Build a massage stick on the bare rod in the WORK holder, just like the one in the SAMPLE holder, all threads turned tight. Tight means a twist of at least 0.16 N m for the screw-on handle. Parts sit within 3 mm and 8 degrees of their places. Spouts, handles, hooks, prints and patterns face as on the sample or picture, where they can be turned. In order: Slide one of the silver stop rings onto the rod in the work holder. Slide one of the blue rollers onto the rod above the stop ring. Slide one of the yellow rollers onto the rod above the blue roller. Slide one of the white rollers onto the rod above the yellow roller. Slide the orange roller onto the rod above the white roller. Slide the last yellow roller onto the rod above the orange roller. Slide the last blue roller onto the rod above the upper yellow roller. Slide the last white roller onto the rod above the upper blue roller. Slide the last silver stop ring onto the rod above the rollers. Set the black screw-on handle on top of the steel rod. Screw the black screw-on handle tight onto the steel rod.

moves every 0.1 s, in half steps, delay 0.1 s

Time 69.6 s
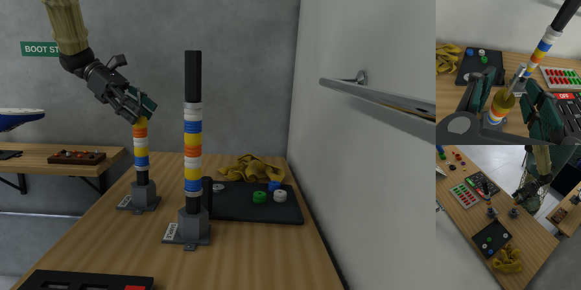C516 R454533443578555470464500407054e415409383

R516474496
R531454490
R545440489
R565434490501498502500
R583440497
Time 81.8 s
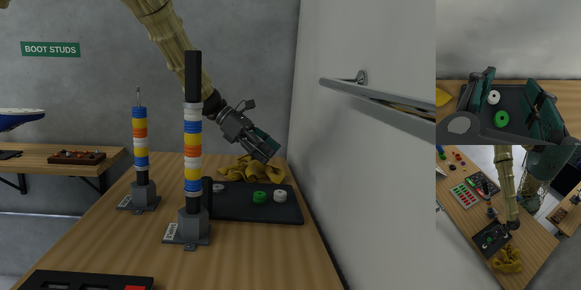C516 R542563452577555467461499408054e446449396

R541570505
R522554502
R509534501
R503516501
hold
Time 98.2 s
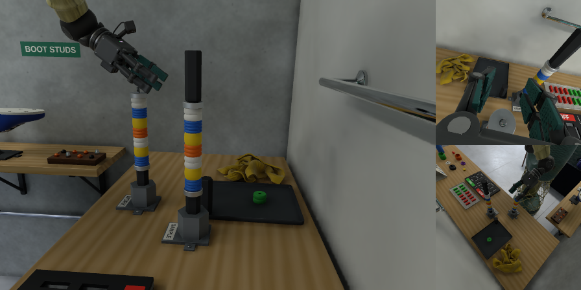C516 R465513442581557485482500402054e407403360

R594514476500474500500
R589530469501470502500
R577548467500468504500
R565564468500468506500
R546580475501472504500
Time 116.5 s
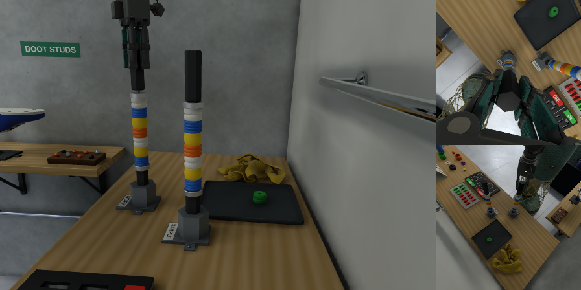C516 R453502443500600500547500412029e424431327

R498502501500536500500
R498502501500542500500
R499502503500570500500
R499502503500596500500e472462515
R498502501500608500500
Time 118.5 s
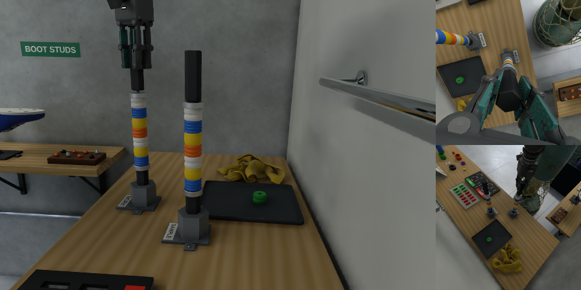C516 R453501443500600500420500560029e378386369

hold
R499500503500500500500
hold
R500500500
hold
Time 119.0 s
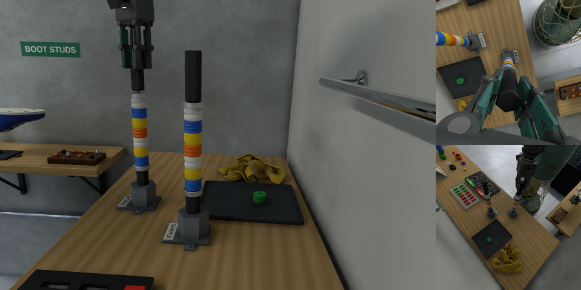C516 R453501443500600501421499561029e378386369

R498500501500498500513
hold
R498500501500500500500
hold
hold
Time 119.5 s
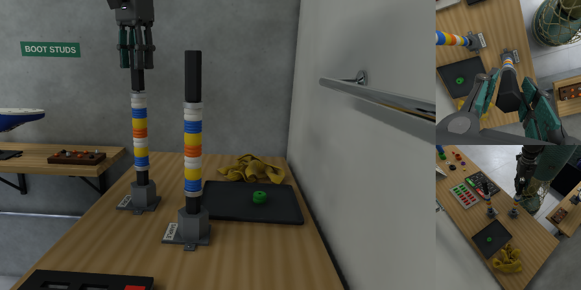C516 R453502443500600501420499561042e378386369

R501500502499476498500
R499502503499444498500
R498504501500418500500
R500502500500402500500
R500500500500392500500
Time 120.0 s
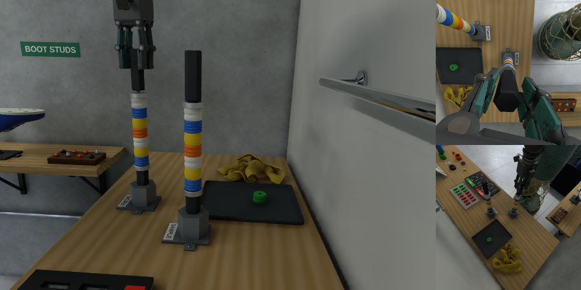C516 R453502443500600500404500529042e384389361

R498498501500390500500
R498500501500392500500
R500500500500394500500
R501500502500392500500
R501500502500390500500
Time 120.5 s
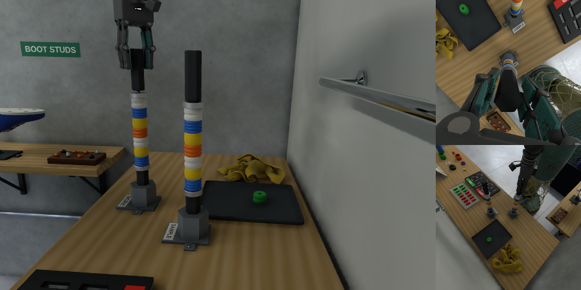C516 R453502443500600500424500435042e401403343

R500500500500392500500
R498500501500392500500
R498498501500392500500
R498500501500392500500
R498500501500392500500
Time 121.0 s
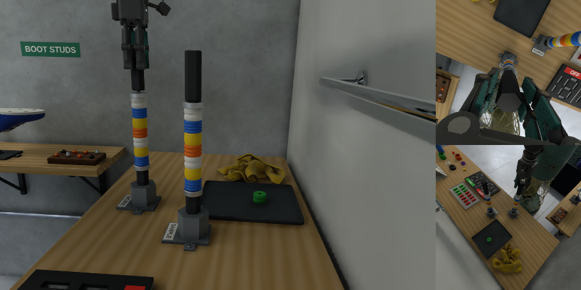C516 R453502443500600500516500401042e415419332

R500500500500392500500
R500500500500392500500
R498500501500392500500
R498500501500392500500
R498500501500392500500
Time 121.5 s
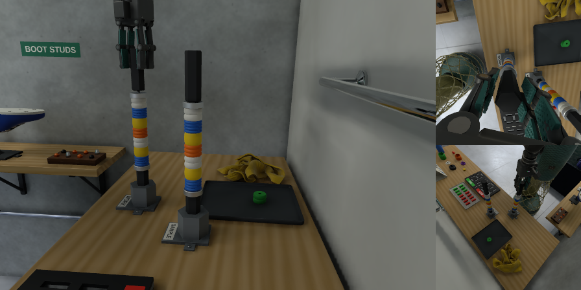C516 R453502443500600500592500461042e425433327

R500500500500392500500
R499500503500390500500
R499500503498390501500
R498500501498392501500
R498498501500392500500
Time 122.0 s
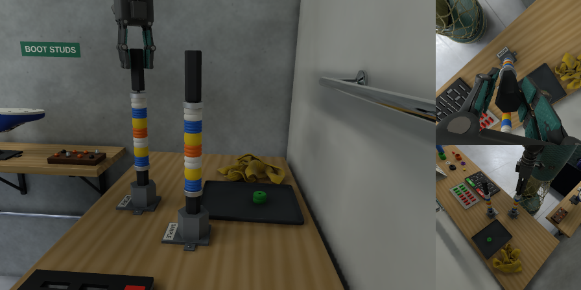C516 R453502443500600500581500558042e431442325

R500500500500392500500
R500500500500392500500
R499500503500392500500
R498500501500394500500
R498500501500394500500
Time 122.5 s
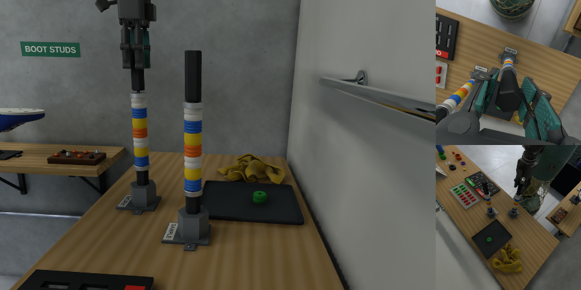C516 R453502443500600500495500600042e435450325

R500500500500406500500
R500500500500422500500
R498498501500442500500
R498498501500464500500
R498500501499482498500
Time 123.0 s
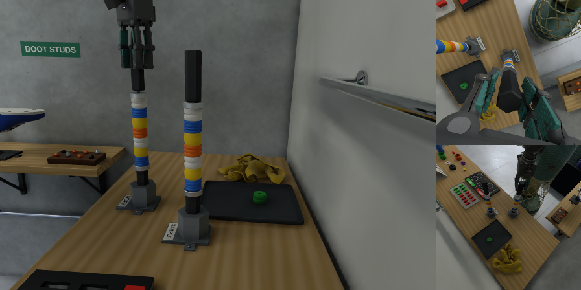C516 R453502443500600500425500566042e437454325

R498500501
hold
R499498503500500500475
hold
hold
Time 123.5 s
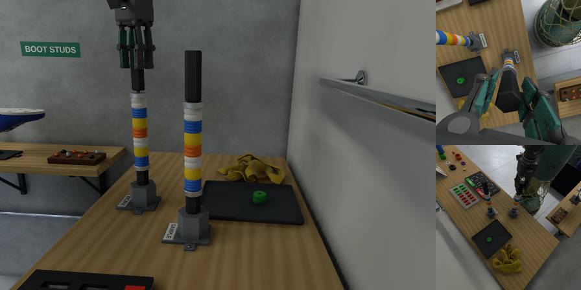C516 R453502443500600500420501560037e437455325

hold
hold
R500500500500520500500
R500500500500550500500
R498500501500578500500
R498500501500594500500
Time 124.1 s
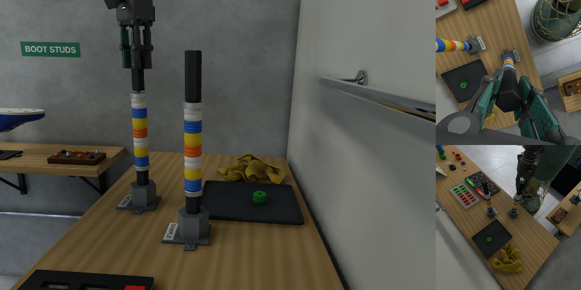C516 R453502443500600500431500573029e437454325

R498500501500602500500
R498500501500606500500
R498500501500608500500
R498500501500610500500
R498500501501608502500
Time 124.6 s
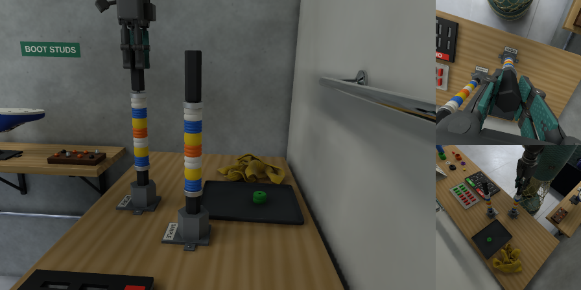C516 R453502443500600499518500598029e434447325

R498500501501608502500
R501500502500608500500
R501500502500608500500e486476503
R498500501500610500500
R498500501500610500500
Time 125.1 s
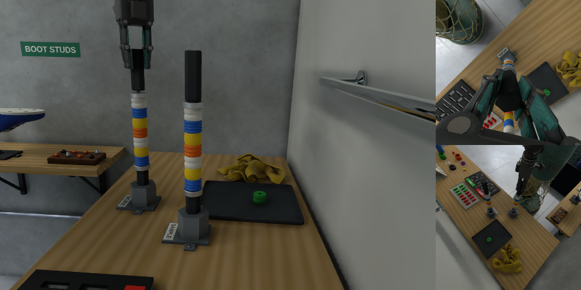C516 R453502443500600500593500537029e429440326

R498500501500610500500
R498500501500610500500
R498500501500608500500
R500502500500608500500
R500502500500594500500
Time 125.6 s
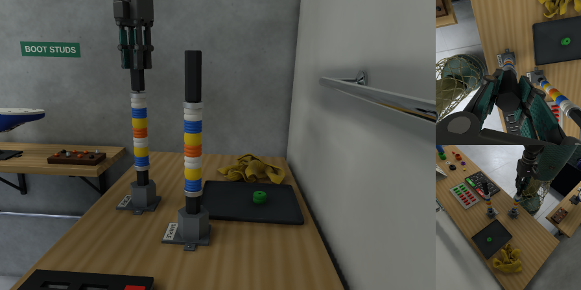C516 R453502443500600500580500440029e423430327

R498502501500566500500
R499502503500544500500
R501502502499536503500
R500502500501536502500
R498502501500536500500
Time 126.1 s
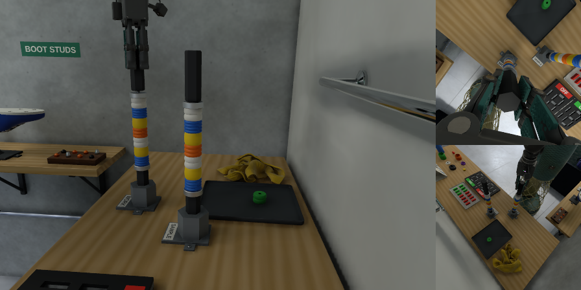C516 R453502443500600500532500405029e418422330

R498502501500550500500
R499502503500580500500
R499502503500600500500
R498502501500608500500
R498502501500610500500
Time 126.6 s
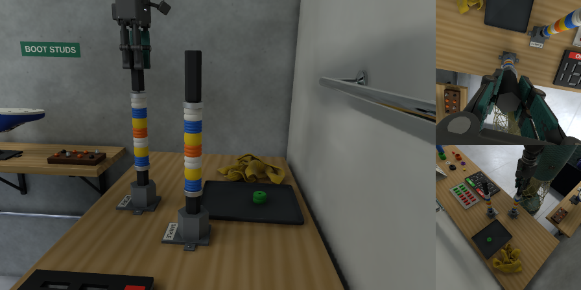C516 R453502443500600500472500404029e411413335

R500502500498608501500
R500502500498608501500
R498504501498608501500
R498504501498610501500
R498504501498608501500
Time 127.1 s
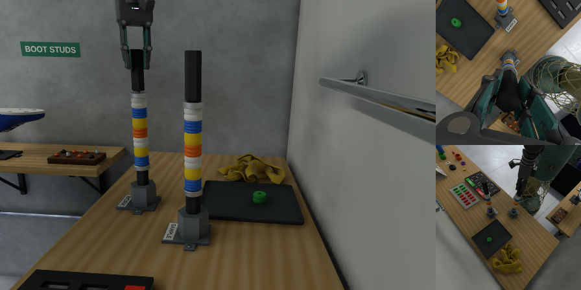C516 R453502443500600500404500473029e395398348

R501504502498600501500
R500504500498582501500
R500504500500562500500
R498504501500538500500e465482548
R498504501498520501500
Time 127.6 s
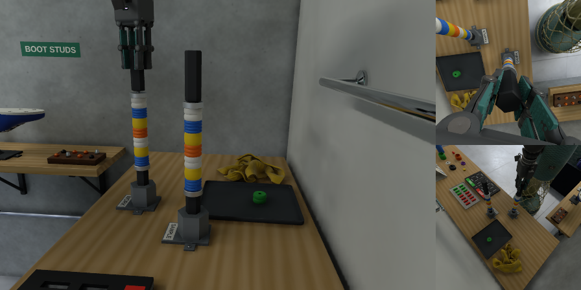C516 R453502443500600500415500553029e381387365

Re486492525
hold
hold
hold
hold
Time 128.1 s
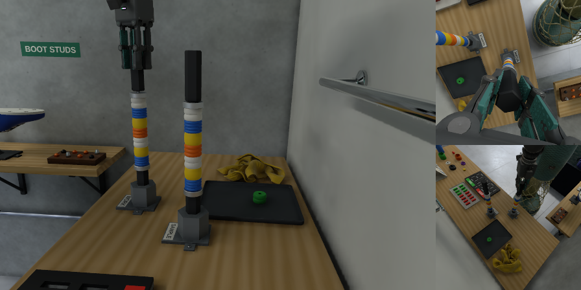C516 R453502443500600500420500561029e377385370

R500500500500500500500
R500500500
hold
hold
R499500503500498500513
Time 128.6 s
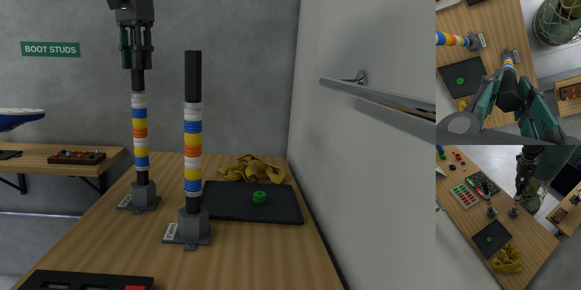C516 R453502443500600500421500561029e377385370

hold
R498500501500500500500
hold
hold
R500500500500476500500
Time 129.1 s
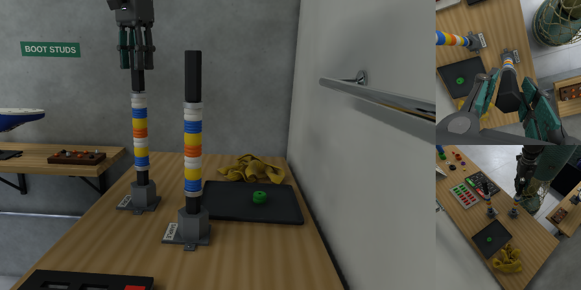C516 R453502443500600500420500561042e377385370

R500502500500444500500
R500504500500418500500
R500502500500402500500
R500498500500394500500
R498498501500392500500
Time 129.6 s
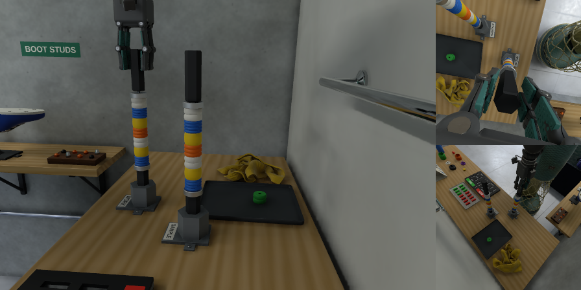C516 R453502443500600500400500510042e387391358

R498500501500392500500
R500500500500392500500
R501500502500390500500
R498500501500392500500
R498500501500392500500
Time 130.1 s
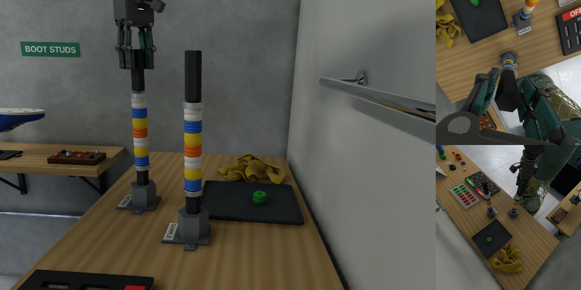C516 R453502443500600500439500420042e404406340

R498500501500392500500
R500500500501392502500
R500500500501392502500
R501500502502390499500
R499500503502392499500
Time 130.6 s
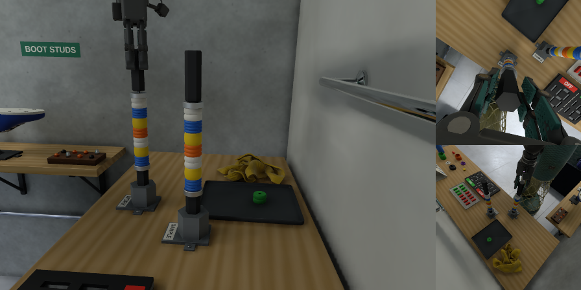C516 R453502443500600500535500406042e417422331

R498500501500392500500
R498500501500392500500
R500500500500392500500
R498500501500392500500
R498500501500390500500
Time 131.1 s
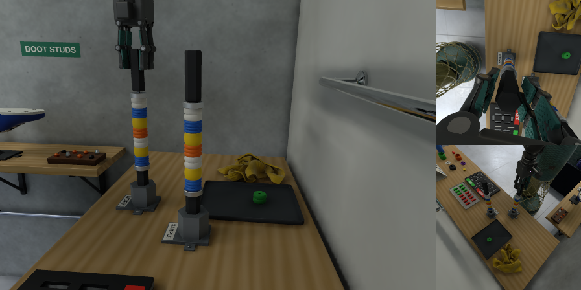C516 R453502443500600500598500480042e426435326

R498500501500390500500
R500500500499390498500
R500500500500392500500
R498498501500392500500
R499500503500392500500
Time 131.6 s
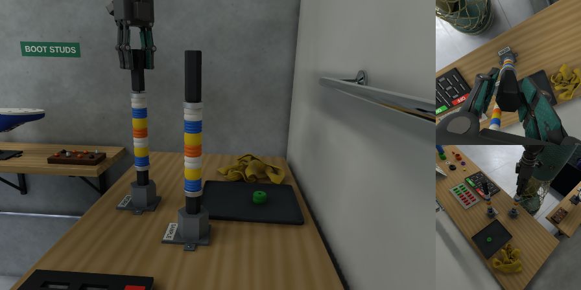C516 R453502443500600500569500573042e432444325

R498500501499390498500
R498500501500392500500
R498500501500394500500
R501498502500394500500
R501500502499404498500
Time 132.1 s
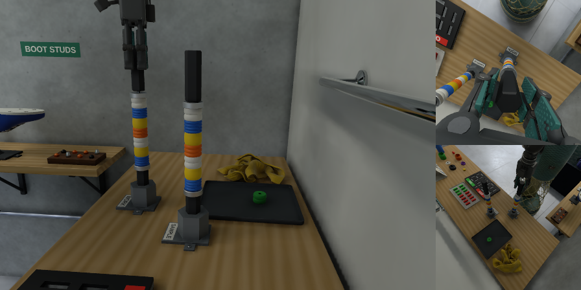C516 R453502443500600500475500597042e435451324

R498500501499420498500
R497500499500442500500
R498498501500464500500
R499500503500482500500
hold
